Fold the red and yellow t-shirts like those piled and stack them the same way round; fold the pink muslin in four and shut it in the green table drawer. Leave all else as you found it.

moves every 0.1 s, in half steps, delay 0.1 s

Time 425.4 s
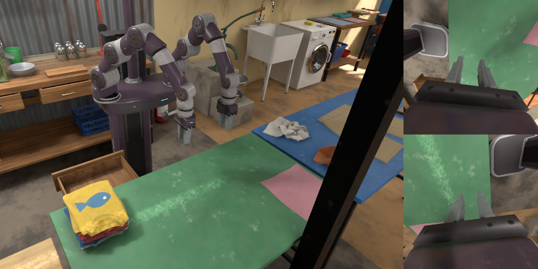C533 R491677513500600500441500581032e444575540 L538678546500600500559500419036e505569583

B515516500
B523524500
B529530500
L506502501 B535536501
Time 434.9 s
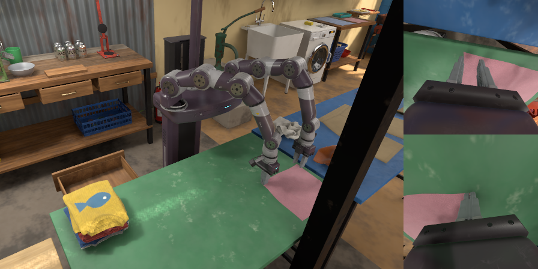C533 R586724503502600497441503581002e546613524 L634722537499600501559501419032e608604561

L500510498
L500508498498500499500
hold
hold
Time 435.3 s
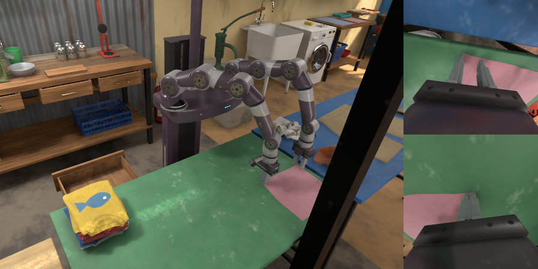C533 R586724503502600497441503581002e546613524 L635724536500600500559500419032e609606561

hold
L498500500
L498502500
L498502500
L498504499
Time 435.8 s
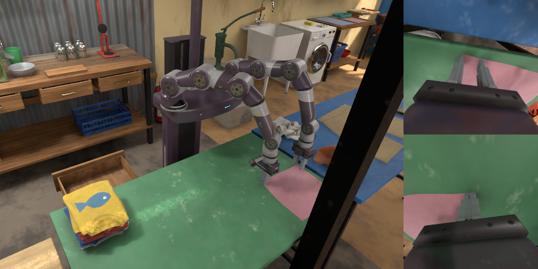C533 R586724503502600497441503581002e546613524 L635724537500600500559500419032e609606561

L498504499
L498504500
L498504500
hold
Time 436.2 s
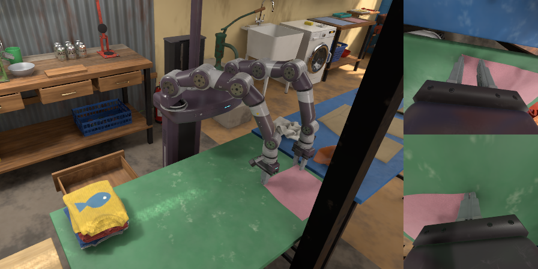C533 R586724503502600497441503581002e546613524 L635725536500600500559500419032e609607561

hold
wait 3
L498504500500500500490
L498504500500500500490
L498502500500500498490
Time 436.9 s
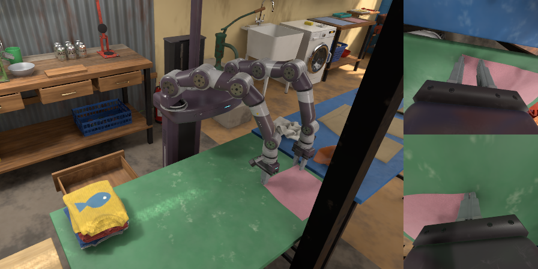C533 R586724503502600497441503581002e546613524 L635725536500600500559501419022e609607561

L498502500500500498490
L498504500500500500494
L498504500500500500494
hold
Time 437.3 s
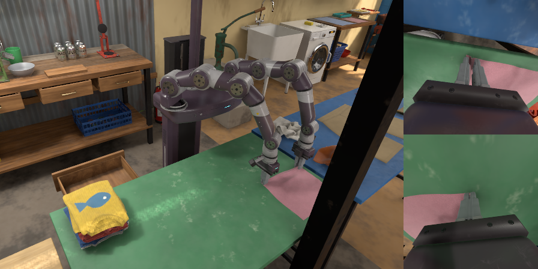C533 R586724503502600497441503581002e546613524 L635725536500600500559500419007e609607561

L497502503500500500495
hold
L496504501
hold
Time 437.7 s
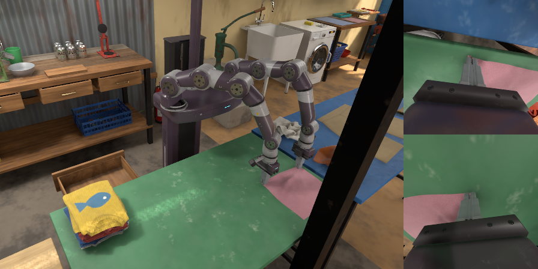C533 R586724503502600497441503581002e546613524 L635725536500600500559500419002e609607561

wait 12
R496502501502500501500 L497502503
R496500501 L497500503
R496496501 L497498503
R497490503500500502500 L497494503500502500500
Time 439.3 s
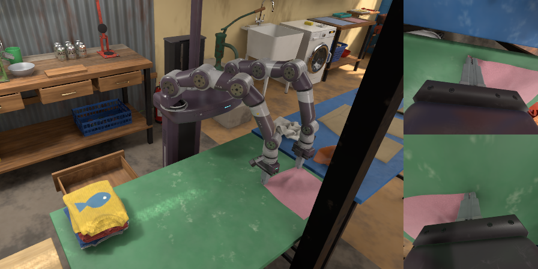C533 R586724503501600498441502581002e546613524 L635725536500600500559500419002e609607561

R497486503502502501500 L497490503
R496480501502502501500 L497484503
R496474501502500501500 L495478503
R496470501 L493474504
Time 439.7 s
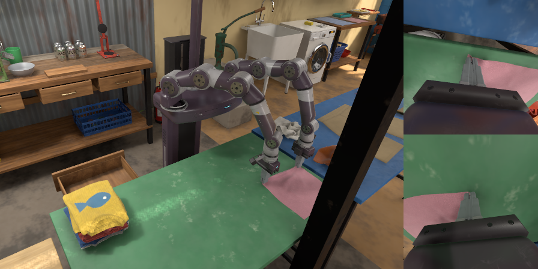C533 R586721503500600499442501581002e545611524 L634723537500600500558500419002e608605561

R495468503502500501500 L491472504
R493462504502496501500 L489462507500498500500
R489454505500494500500 L486454512500494500500
R487446505500494500500 L481448515500492500500
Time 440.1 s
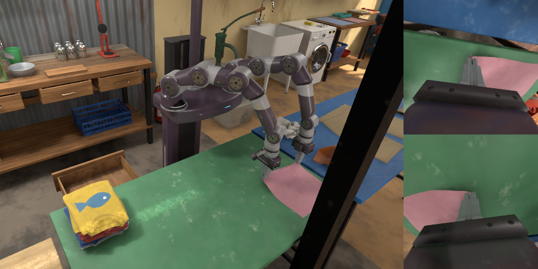C533 R585714503500600501441499580002e544605524 L633717538500600500559500419002e607599562

R485444506500492502500 L476444518500492502500
R486446503500490502500 L472444521500492502500
R489448498500488500500 L470448522500488500500
R491448488502478500500 L460448520500478500500
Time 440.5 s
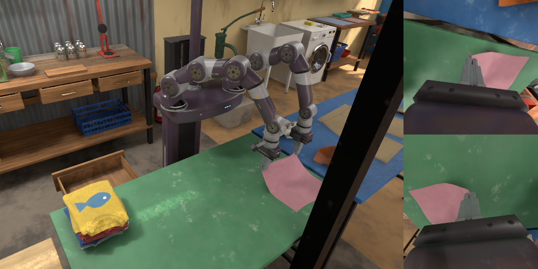C533 R583703504500600500436500577002e540595526 L629705541500600499564499423002e602587566

R492450475502468500500 L446448515500468502500
R491452463500464500500 L432450510500464502500
R491454453500462500500 L423454506500462502500
R490464451500462500500 L420464501500462502500
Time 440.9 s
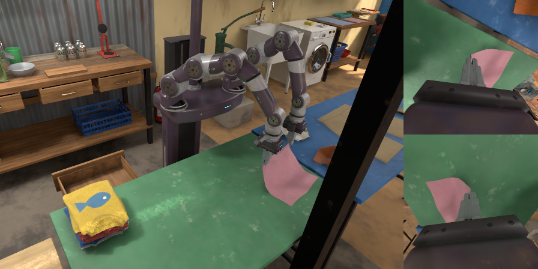C533 R581692499500600501421499561002e536589524 L618694545501600499579499439002e593575570

R488476451500464500500 L419476495500462502500
R490488451498464500500 L419490487500464502500
R492498450498464500500 L419498478501464504500
R492502450500466498500 L416502469499464504500
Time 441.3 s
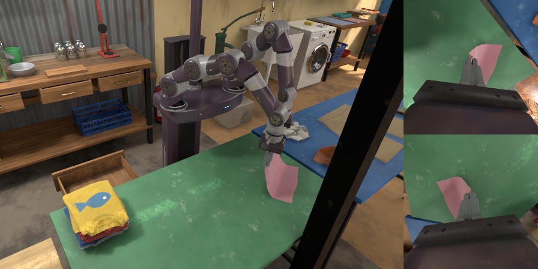C533 R579686488499600501407499536002e533589519 L601689543501600500593499463002e582569570

R491502453500466498500 L415502463499466502500
R487504456500466498500 L415504465499466502500
R485504463500468500500 L421504470499466502500
R481506474498476500500 L429508480499476502500
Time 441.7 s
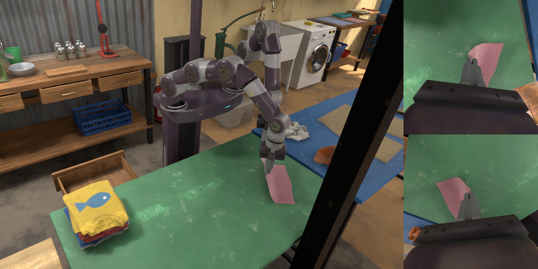C533 R578687477499600501401499510002e532593513 L583689536501600500599499489002e571569565

R473510482498486499500 L438512488499486502500
R468516493500492498500 L443518495499490502500
R461520501500494500500 L446522499500492502500
R458522504500494500500 L449524500500494500500
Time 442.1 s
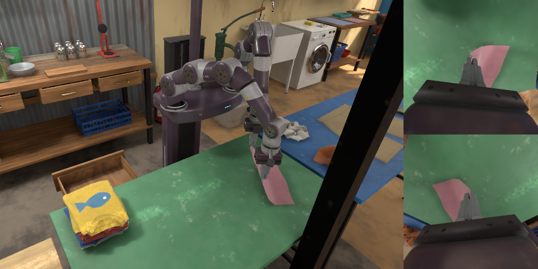C533 R572690473500600501400500497002e530594510 L569692532500600500600500503002e563570560

R458522504500494500500 L452524499498496500500
R462520503 L457522500499496502500
R466516502 L461518499
R469512499 L467514500
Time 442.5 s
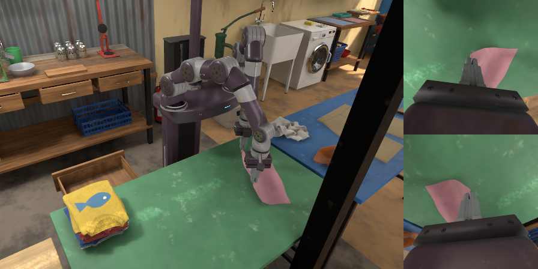C533 R563695473500600501400500493002e527592509 L559697532500600500600500507002e557574556

R471512501 L471512499
R476512502 L473512500
R478508501 L478510501
R482504500 L484506502
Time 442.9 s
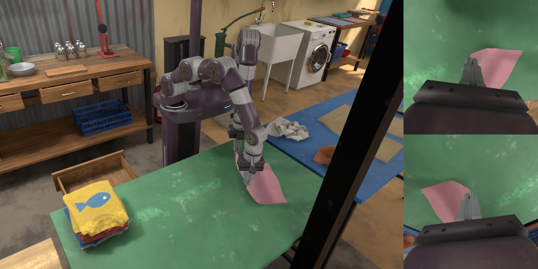C533 R557698472500600501400500493002e524591507 L552701531500600500600500507002e552576553

R486504501 L488504501
R490504502 L492502500
R494502501 L494502501
hold
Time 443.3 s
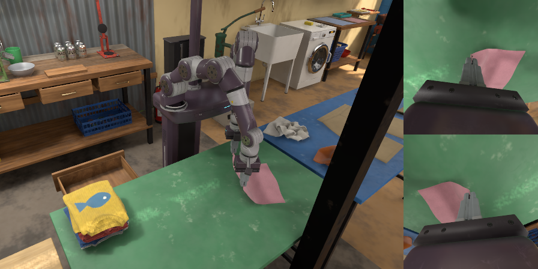C533 R554700472500600501400500493002e523591507 L550702531500600500600500507002e550578552

R499498502
hold
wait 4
R501498504 L501500504
hold
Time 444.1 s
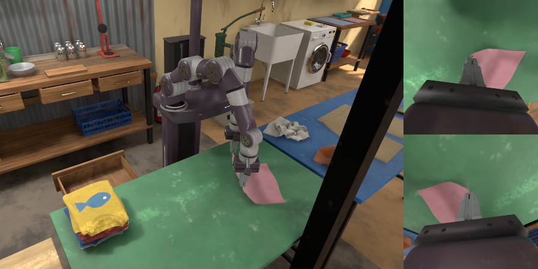C533 R554700472500600501400500493002e523591507 L549702531500600500600500507002e550578552

hold
R500498502
hold
R494498501498498500500 L492498502
R484498502 L480496503500498500500
R472498503500498500500 L467496502500496500500
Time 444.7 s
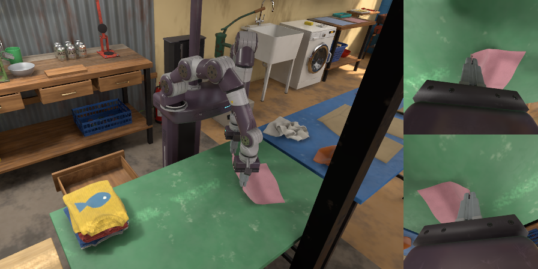C533 R554700472500600500400500493002e523591507 L549702531500600500600500507002e550578552

R466496502500496500500 L459496500
R462498503 L455496501500498500500
R461496501498498500500 L457496500
R461496499 L459498500500498502500
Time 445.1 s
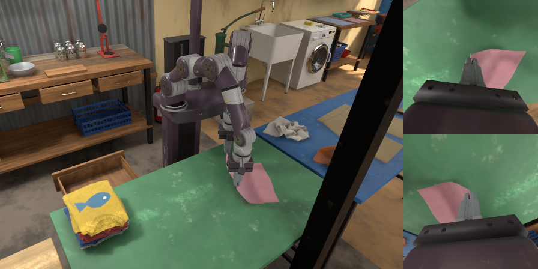C533 R546700472500600500400500491002e519588506 L541702531501600500600499509002e544578553

R461498499500498500500 L459498500
R463498499 L463498499
R470496497 L469498499500500500500
R480498501 L480498501
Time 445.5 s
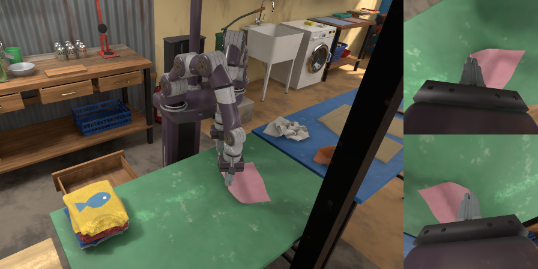C533 R538699471500600500401500489002e514586505 L532702530500600500599500510002e538578554

hold
hold
hold
L500498502
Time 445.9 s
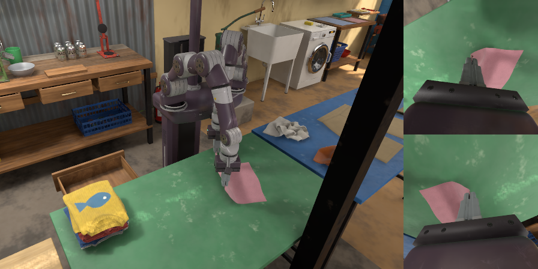C533 R535699471500600500401500489002e513585504 L529702530500600500599500510002e536578554

hold
R500496502
R502492501500500502500 L503494503
R507488502 L509488502499500502500
R517486504499500502500 L515484505
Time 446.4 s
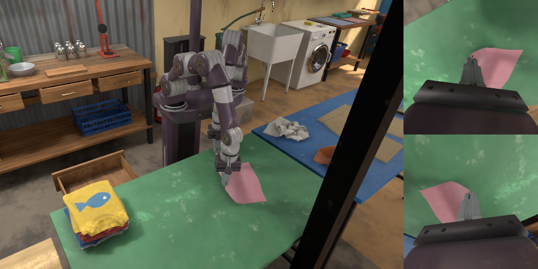C533 R536699471499600500401499490002e513585505 L530701530500600500600500510002e536578554

R524484507499500504500 L522484505499500504500
R530486507499500504500 L528488504
R534492506499502504500 L534492506501500504500
R543496506499500506500 L541496507499500506500
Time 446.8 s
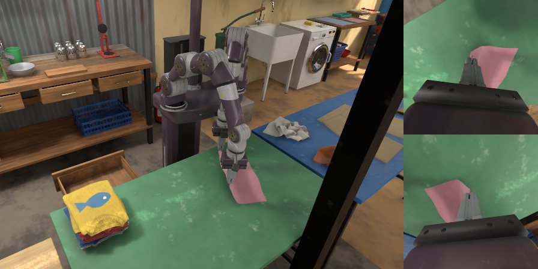C533 R541696472497600499401496490002e516585507 L535698530497600500599503510002e541575556

R549500507500500508500 L547498505498500509500
R555502507500500510500 L551502506498500509500
R557504507498500511500 L553504508500500508500
R551510508498500509500 L549508509500500508500
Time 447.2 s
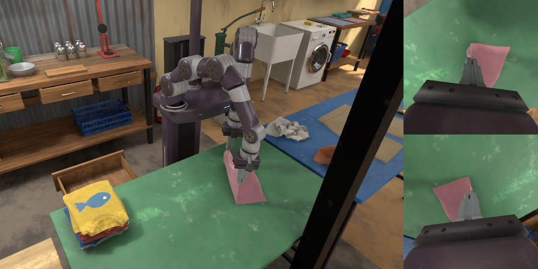C533 R553696473489599500401489490002e523590508 L545698531490599498599510510002e550575556

R547518507498500509500 L545514508498500509500
R545528506498498509500 L541526507498500509500
R541536507500498508500 L538536505500500508500
R530534505499500506500 L530532503499500506500
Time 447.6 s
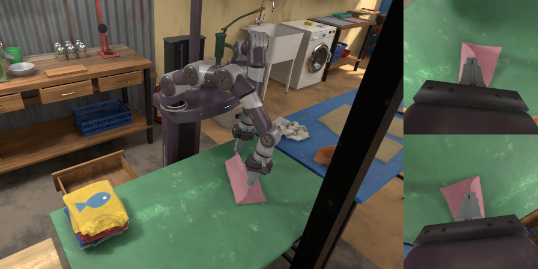C533 R563702474482598498402482490002e532599510 L555703533482598498598518510002e561578555

R521526503 L517524504499500504500
R509512502498500500500 L507512504
hold
L498498500500500500500
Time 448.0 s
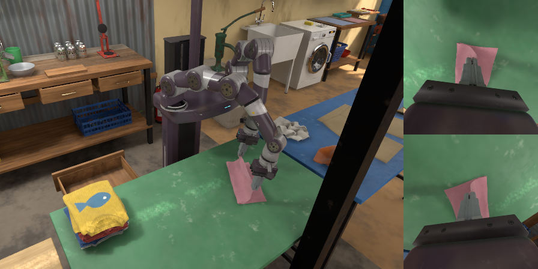C533 R567706474479598498403479490002e537608510 L559708533479598498597521510002e566584553

R499498502 L498498500
hold
R500500502 L500500502
R505506503501500498500 L503506503
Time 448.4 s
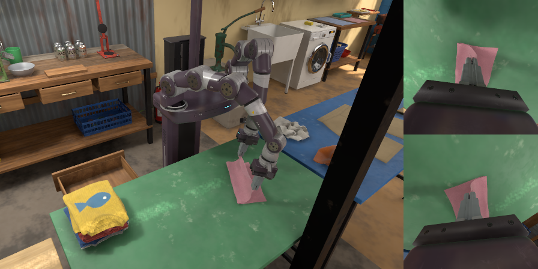C533 R567706474479598498403479490002e537608510 L559707533479598498597521510002e566584553

R512514505501498496500 L508516506499498502500
R518522508501496494500 L512524507499498504500
R521528509500496492500 L516526508499498506500
R521528509502498491500 L514528509501496506500
